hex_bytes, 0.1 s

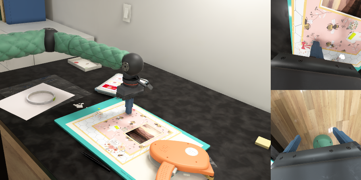R -310 430 129, 0 100 0, -71 0 -71, 110. L 15 577 988, 0 100 0, -73 0 -68, 0. Camera 603, 3 44 90, 100 -8 0

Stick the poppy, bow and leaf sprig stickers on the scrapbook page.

800800800800800800000802803811800800800FDD
